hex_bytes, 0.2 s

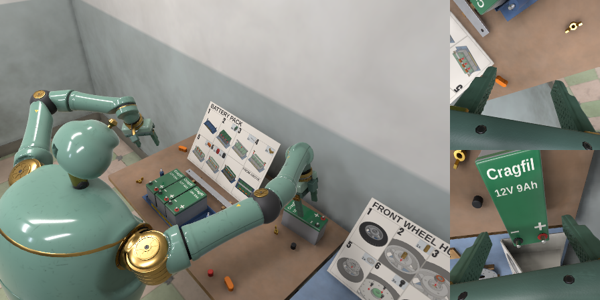R 314 884 790, 25 94 -23, 66 1 75, 88. L -299 809 1049, 20 95 25, -98 19 9, 69. Base. Camera 1800, 1 62 78, 100 -2 0

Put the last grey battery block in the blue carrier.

81E7FD8607F47FF8043378008008008008008005FC800800800
